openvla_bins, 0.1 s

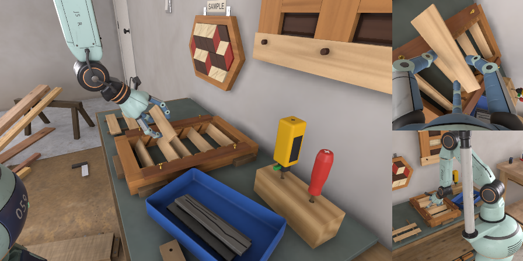R -118 -31 728, 57 44 69, 73 11 -67, 69, tips 0 -51 146, 23 13 151, -45 24 146. Base. Camera 1207, 0 -88 -47

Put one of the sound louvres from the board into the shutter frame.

133 136 120 123 134 117 98 128 128 128 128 128 128 128 128 128 128 128 128
